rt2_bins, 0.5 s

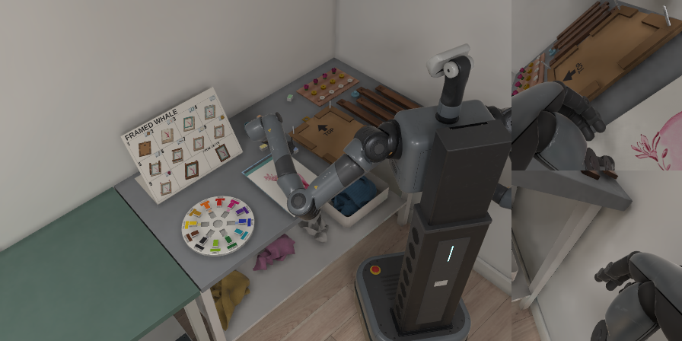R 291 -171 730, 1 1 -100, 92 -39 1, 96, tips 17 -13 122, 29 106 123, 6 107 125, -18 107 121. L 359 473 859, -1 1 -100, -57 82 1, 29, tips 17 -24 123, 26 -69 125, 6 -70 124, -13 -40 67. Base. Camera -1047 619 2252, 69 -1 -72, -12 -99 -10

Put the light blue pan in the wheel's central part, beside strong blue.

0 128 128 128 128 128 128 0 128 128 128 128 128 128 128 128 128 128 128 128 178 92 120 127 127 120 178 128 128 128 128 128 128 128 128 128 128 128 128 128 128 128
